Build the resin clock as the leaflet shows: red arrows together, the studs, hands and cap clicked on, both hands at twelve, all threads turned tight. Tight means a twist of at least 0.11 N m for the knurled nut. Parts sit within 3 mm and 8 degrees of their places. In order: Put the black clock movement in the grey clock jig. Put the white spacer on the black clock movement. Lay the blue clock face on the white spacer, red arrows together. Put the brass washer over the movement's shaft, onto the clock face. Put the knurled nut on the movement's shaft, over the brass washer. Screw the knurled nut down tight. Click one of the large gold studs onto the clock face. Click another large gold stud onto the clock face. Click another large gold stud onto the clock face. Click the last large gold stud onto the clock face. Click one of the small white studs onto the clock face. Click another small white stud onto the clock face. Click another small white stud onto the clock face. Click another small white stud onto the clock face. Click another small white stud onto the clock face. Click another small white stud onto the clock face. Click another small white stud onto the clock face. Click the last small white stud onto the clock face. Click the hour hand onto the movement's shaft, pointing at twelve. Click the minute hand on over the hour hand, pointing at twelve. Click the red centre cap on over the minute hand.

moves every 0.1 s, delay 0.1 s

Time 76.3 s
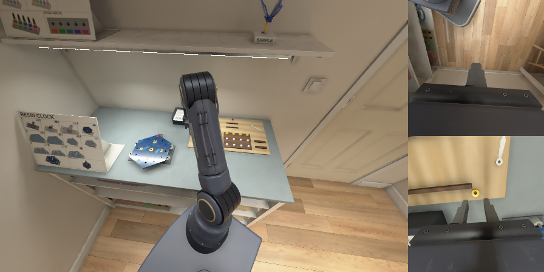C549 R480658397500600500489500401033e494551337 L403612183499600500487500401000e477535200 E446549

hold
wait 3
R500499499
R499499499
hold
hold
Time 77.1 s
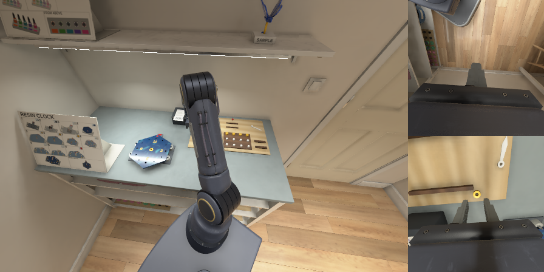C549 R480658397500600500489500401033e494551337 L403612183499600500487500401000e477535200 E446549

hold
R501505498
R502512497
R502517497500499501500
R502519497
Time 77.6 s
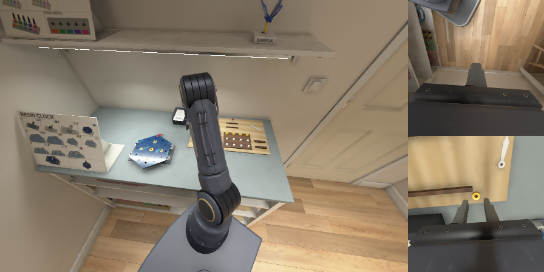C549 R480661396500600500489500401033e494552338 L403612183499600500487500401000e477535200 E446549

R501517497
R501513498
R500507499
R500503499
R500500500
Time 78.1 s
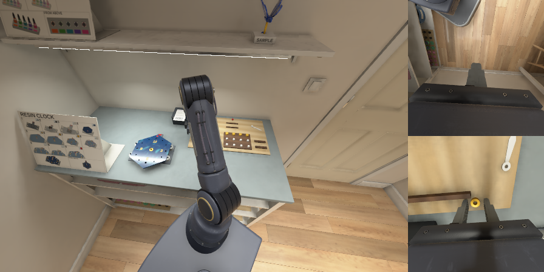C549 R481669396500600500490500401033e493556341 L403612183499600500487500401000e477535200 E446549

hold
hold
R501499499501500500468
hold
R500499499500500500500
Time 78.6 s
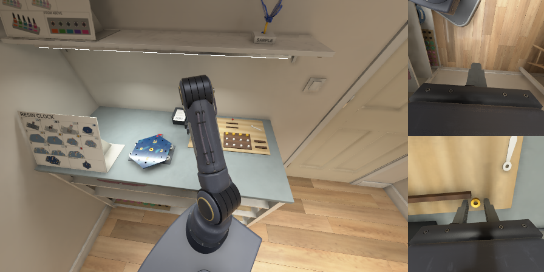C549 R481669396500600500490500401033e493556341 L403612183499600500487500401000e477535200 E446549

hold
hold
hold
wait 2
R500493499
R499485498500499500500
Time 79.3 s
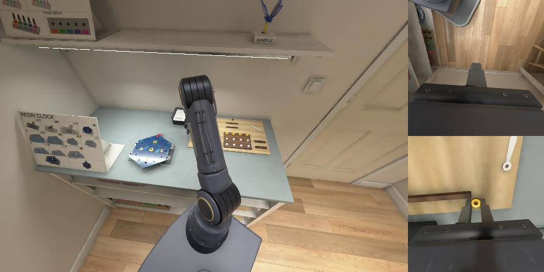C549 R481669396500600500490500401018e493556341 L403612183499600500487500401000e477535200 E446549

R493478495500493500500
R484476490500486500500
R471480484500476500500
R462486479500468500500
R457490476500464500500e491494489
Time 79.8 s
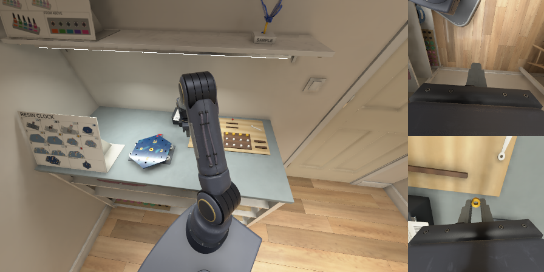C549 R471659391500600500517500401018e494551336 L403612183499600500487500401000e477535200 E446549

R456491476500463500500
R456491476500463500500
R457491476500463500500
R457491476500463500500
R456491476500462501500
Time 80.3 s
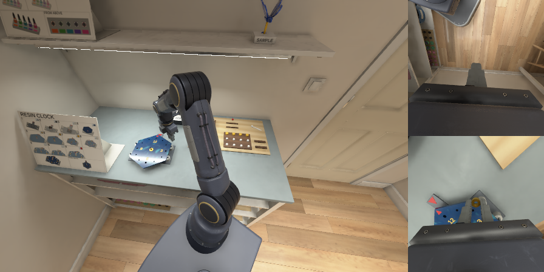C549 R448654378500600500576500435018e489549331 L403612183499600500487500401000e477535200 E446549

R456491476500463501500
R457491477500464500500
R460493478500466500500
R467497482500472501500
R479501488500481501500
